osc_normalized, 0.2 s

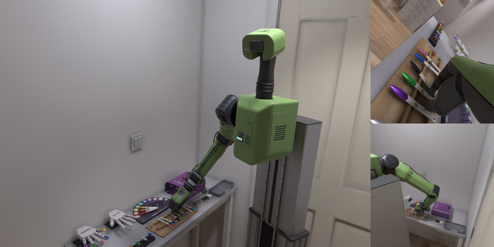R 182 -448 28, 19 -27 -94, 93 36 9, 4, tips 15 33 124, 16 60 125, 6 44 74, -10 40 66. Base. Camera 802 750 902, -47 -84 -26, -88 48 3

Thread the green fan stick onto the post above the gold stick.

[0.006, 0.003, -0.011, -0.004, -0.004, 0.000, 0.91, 0.000, 0.000, 0.000, 0.000, 0.000, 0.000, 0.000, 0.000, 0.000, 0.000, 0.000, 0.000, 0.000, 0.000, 0.000]
